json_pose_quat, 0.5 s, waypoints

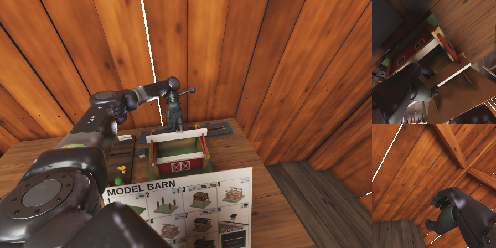R 409 -370 1291, 49 9 -86, 85 15 50, 40, tips 15 20 124, 21 74 125, 4 74 125, -12 75 122, -27 77 109. L 405 315 1011, -71 -71 -2, -4 0 100, 31, tips 17 -46 122, 22 -93 128, 2 -91 127, -10 -40 66, -22 -39 60. Base. Head 35 42. Camera 66 48 1438, 60 43 -67, 57 -82 -1
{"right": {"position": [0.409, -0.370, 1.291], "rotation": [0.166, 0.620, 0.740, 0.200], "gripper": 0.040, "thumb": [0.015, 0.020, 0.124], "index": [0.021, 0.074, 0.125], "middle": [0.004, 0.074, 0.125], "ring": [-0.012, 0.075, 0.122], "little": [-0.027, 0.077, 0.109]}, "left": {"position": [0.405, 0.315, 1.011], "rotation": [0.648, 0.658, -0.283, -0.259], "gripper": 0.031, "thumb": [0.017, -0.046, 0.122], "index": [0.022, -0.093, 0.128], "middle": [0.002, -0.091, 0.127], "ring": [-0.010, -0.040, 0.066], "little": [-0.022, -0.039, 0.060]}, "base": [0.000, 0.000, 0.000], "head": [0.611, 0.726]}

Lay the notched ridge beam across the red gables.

{"right": {"rotation": [0.168, 0.623, 0.738, 0.197], "index": [0.021, 0.073, 0.125], "middle": [0.004, 0.075, 0.125]}, "left": {"position": [0.406, 0.315, 1.010], "rotation": [0.643, 0.663, -0.284, -0.257], "gripper": 0.017, "thumb": [0.014, -0.047, 0.121], "index": [0.022, -0.089, 0.128], "middle": [0.002, -0.082, 0.126], "ring": [-0.010, -0.040, 0.067], "little": [-0.021, -0.039, 0.059]}, "head": [0.608, 0.727]}
